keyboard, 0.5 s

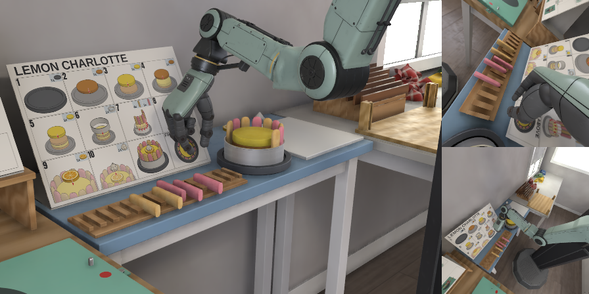R -46 409 1235, 19 96 20, -81 27 -51, 7, tips 20 38 148, 21 75 150, 8 52 89, -13 49 80. Base. Camera 486, 1 32 95, 100 -2 0

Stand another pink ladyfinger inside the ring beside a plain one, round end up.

> a8 f7 s39 k23 q5 l4
